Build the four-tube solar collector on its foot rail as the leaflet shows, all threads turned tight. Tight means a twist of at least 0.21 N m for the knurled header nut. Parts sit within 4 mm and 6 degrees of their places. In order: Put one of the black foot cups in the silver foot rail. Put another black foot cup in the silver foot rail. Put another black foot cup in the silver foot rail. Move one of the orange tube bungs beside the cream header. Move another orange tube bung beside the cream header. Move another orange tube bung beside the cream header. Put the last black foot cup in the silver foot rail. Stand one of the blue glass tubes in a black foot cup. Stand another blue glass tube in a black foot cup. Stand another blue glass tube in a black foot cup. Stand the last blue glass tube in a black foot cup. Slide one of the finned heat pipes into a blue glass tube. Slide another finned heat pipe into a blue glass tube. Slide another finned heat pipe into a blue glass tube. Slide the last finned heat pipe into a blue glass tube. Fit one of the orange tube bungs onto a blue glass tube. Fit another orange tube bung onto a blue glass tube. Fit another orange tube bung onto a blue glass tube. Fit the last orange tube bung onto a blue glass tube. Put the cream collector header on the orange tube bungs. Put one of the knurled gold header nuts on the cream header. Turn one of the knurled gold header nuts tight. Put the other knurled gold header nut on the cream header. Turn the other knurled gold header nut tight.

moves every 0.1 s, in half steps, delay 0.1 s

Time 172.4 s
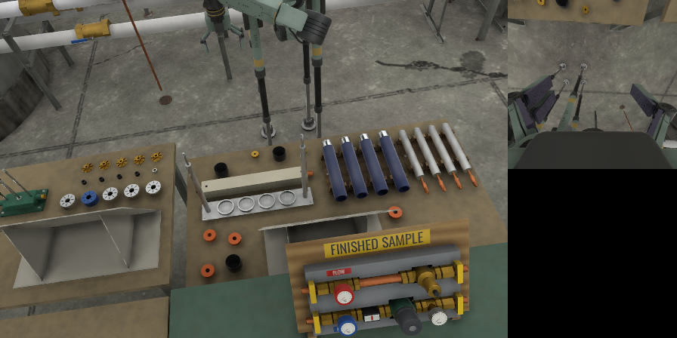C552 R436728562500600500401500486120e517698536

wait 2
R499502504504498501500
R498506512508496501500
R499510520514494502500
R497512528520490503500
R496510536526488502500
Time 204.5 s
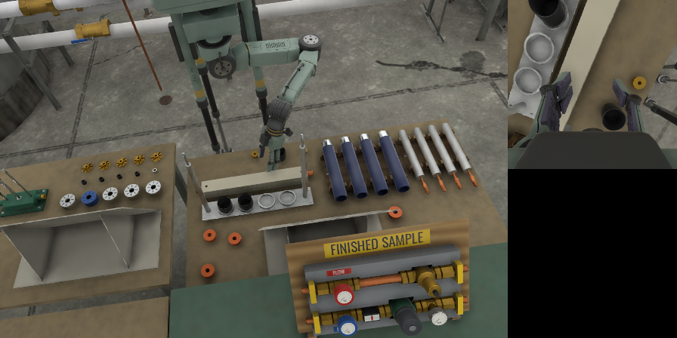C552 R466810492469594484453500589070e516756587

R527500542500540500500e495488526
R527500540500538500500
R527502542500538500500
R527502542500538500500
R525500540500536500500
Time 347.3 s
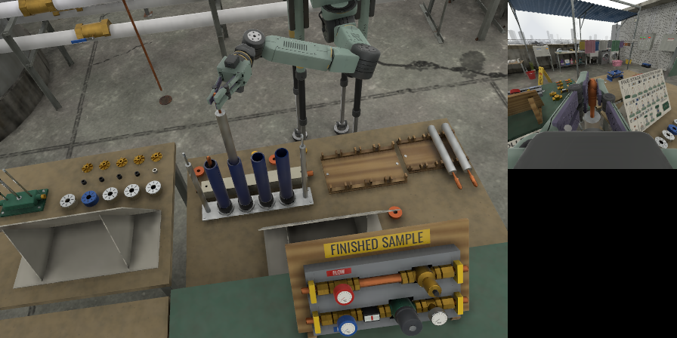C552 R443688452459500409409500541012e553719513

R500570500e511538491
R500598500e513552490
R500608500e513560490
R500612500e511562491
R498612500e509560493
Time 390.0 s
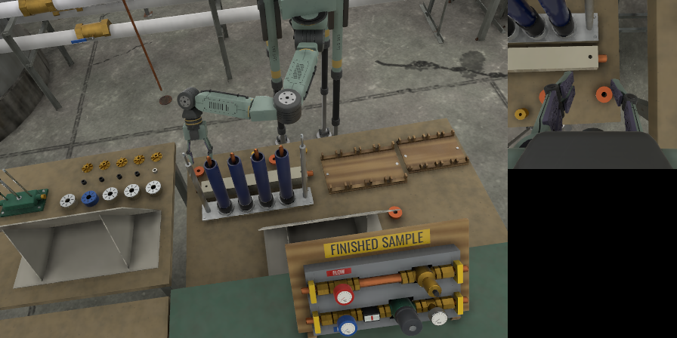C552 R401803493501591459400498493062e491749500

R458554531524496499500
R471538522516496500500
R485520510510498501500
hold
hold
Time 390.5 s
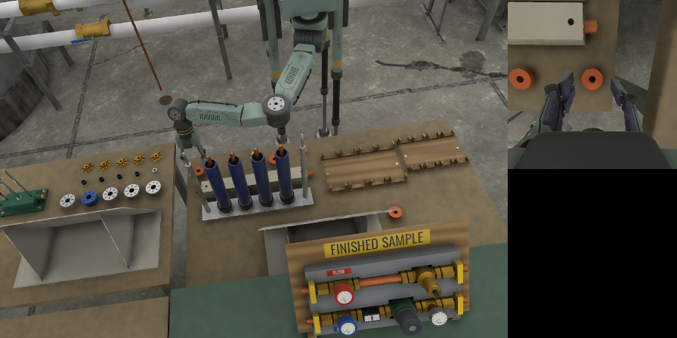C552 R392814499503597476401500490062e481758505

hold
hold
hold
R500498500
hold
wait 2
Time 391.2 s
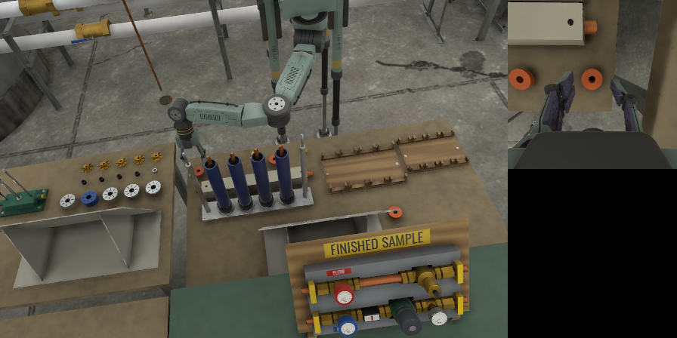C552 R392813499502597476401500490062e481758505

R502520500e500502500
R502540502
R502548502
R500542500
R500536500
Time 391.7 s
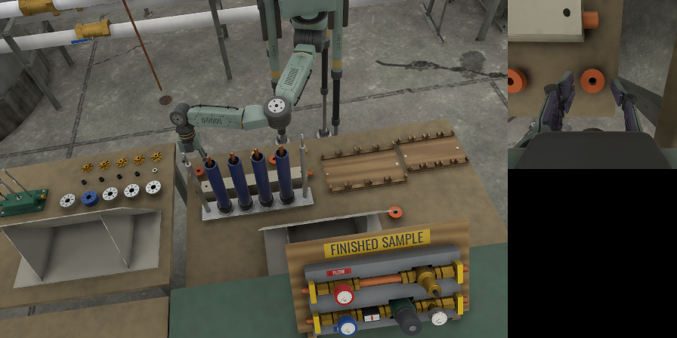C552 R393821499502597476401500490062e481760505

R500526500
R500514502
hold
R500500500
R500500500500500500474
hold
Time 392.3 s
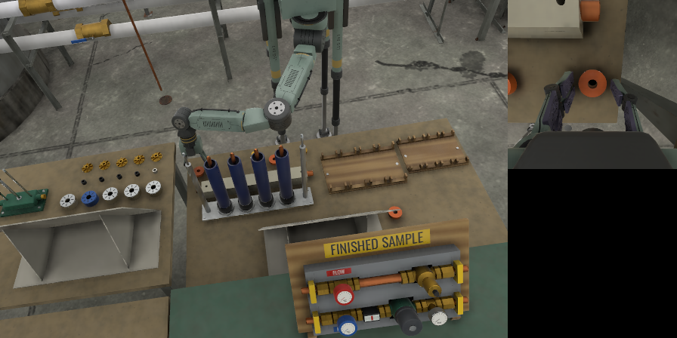C552 R393825499502597476401500490062e481763506

hold
hold
hold
hold
hold
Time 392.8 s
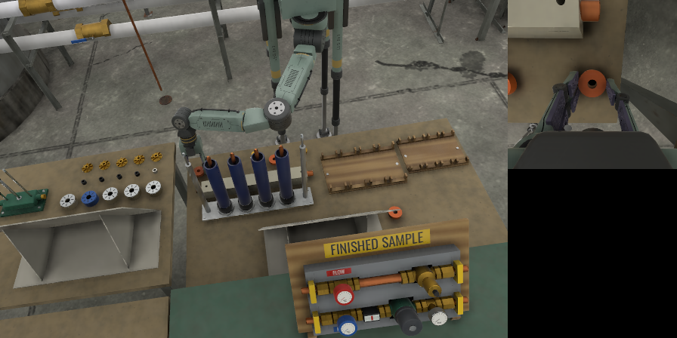C552 R393825499502597476401500490045e481763506

hold
hold
hold
R500468498
R503432494500502498500e499462492
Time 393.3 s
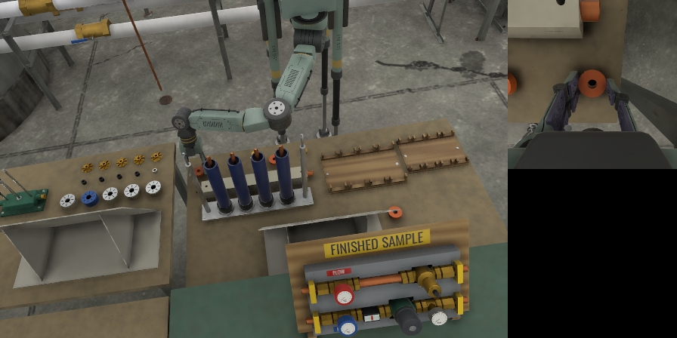C552 R393825499502597476401500490045e481763506

R510408485500504498500e506448487
R515402476500506498500e514446486
R521404466502506498500e518448486
R523402461503508496500
R528406457501510496500
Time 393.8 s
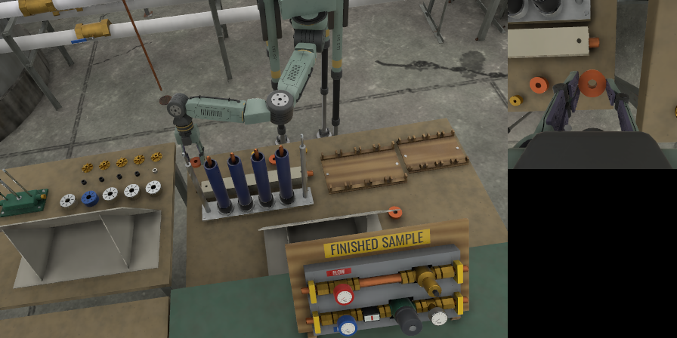C552 R396801493502597476400501494045e484751503

R528408457501510496500e521446491
R528406455500510498500e523424493
R528408457500510498500e527426495
R528406455498510500500e529434498
R528408457498510502500e530428502
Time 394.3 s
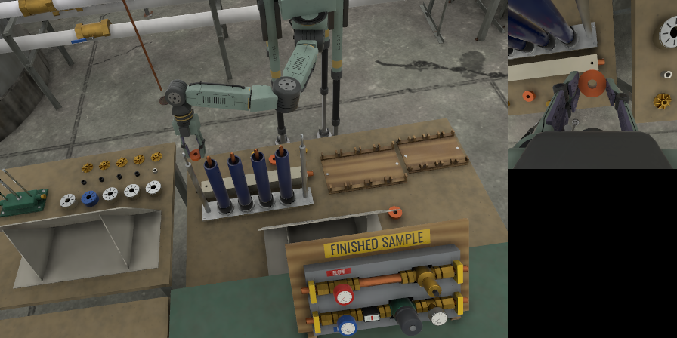C552 R404776482502597477400503504045e490735501

R529410459498510502500e530432504
R530408457498510502500e526444505
R530410457498510502500e521456507
R530408456498510502500e519458509
R534414452498512502500e517462508
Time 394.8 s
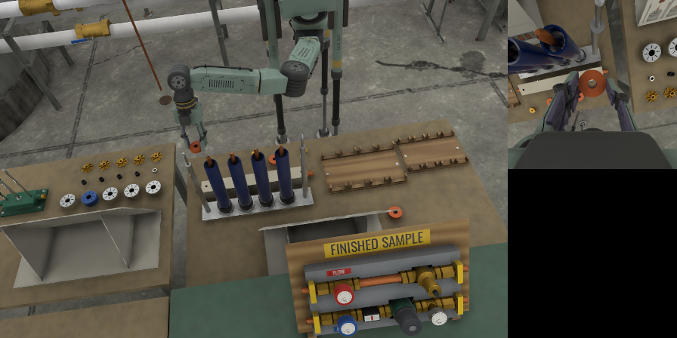C552 R411752471498597475401501513045e497720502

R539420445500512502500e519466507
R544440441500510500500e518476504
R544454441502510500500e516480504
R536478452502508500500
R525496465500506500500
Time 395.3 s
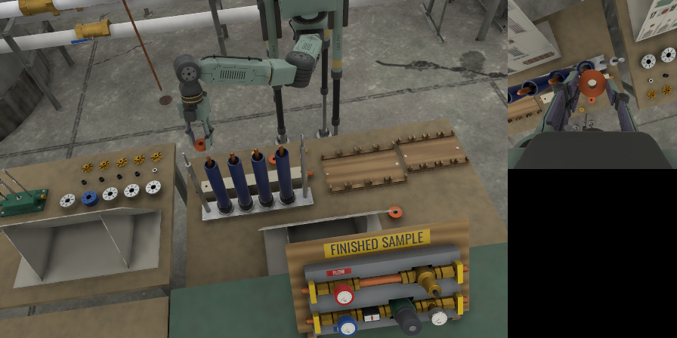C552 R422735456494597476403500523045e501712503

R510516483
R505526495
R502522500
hold
hold
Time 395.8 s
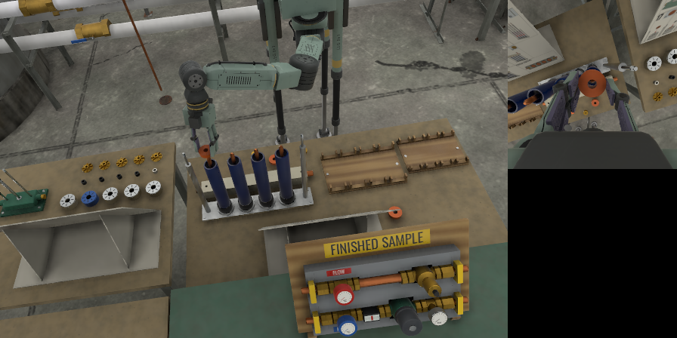C552 R424739453494597476403500525045e504714502

R498500500
hold
hold
R500508500502500500500
R500518500
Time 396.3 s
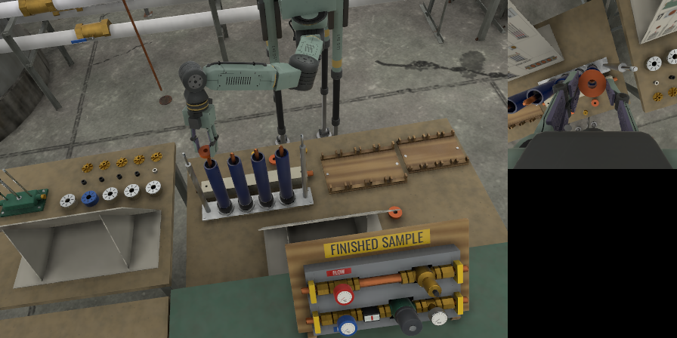C552 R424739453494597476403500525045e504714502

R500526500
R500528500
R498534500
R498538498
R498536498
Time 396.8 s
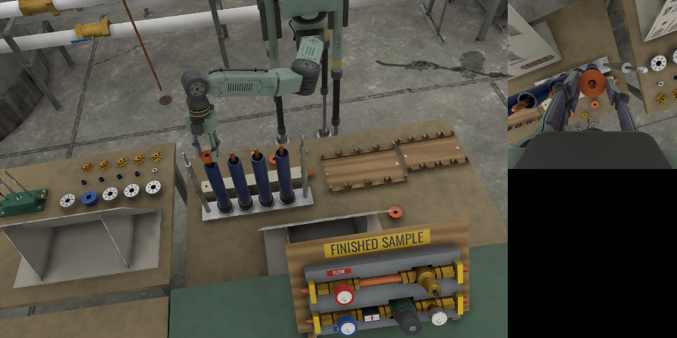C552 R424747453494597477403500525045e505718501

R500528500e508508497
R500520500
R500516500
R500514500
R500514500
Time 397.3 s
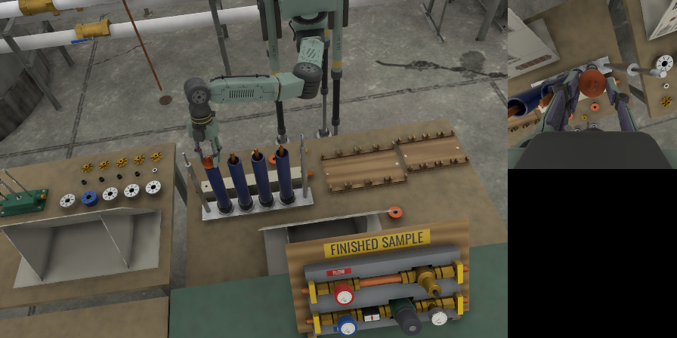C552 R424753453494597477403500525045e507721500

hold
hold
hold
R500502500
hold
hold
hold
R500500500
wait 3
R500500500500500500511
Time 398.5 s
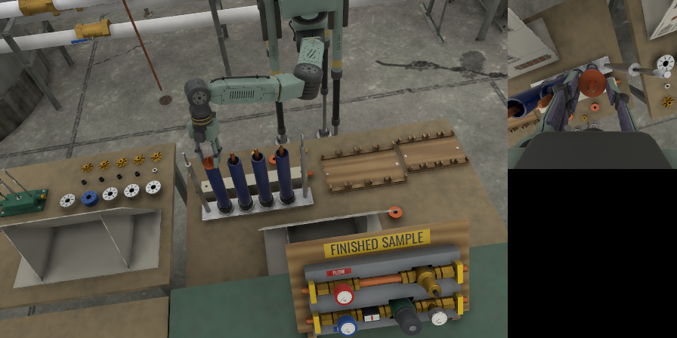C552 R424754453494597477403500525045e507722499

hold
hold
hold
hold
R500484500
